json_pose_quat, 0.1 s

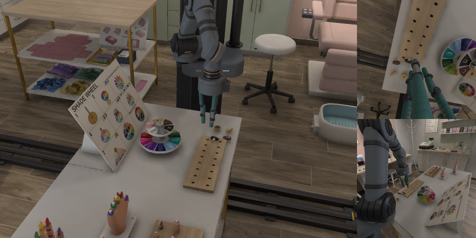R 526 0 121, 5 0 -100, 73 -68 3, 31. Base. Camera 1769 -139 985, -82 1 -57, 1 100 1
{"arm": {"position": [0.526, 0.000, 0.121], "rotation": [0.008, 0.917, 0.399, 0.024], "gripper": 0.031}, "base": [0.000, 0.000, 0.000]}

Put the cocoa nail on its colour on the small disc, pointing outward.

{"arm": {"position": [0.507, 0.056, 0.077], "rotation": [0.003, 0.911, 0.413, 0.006]}}
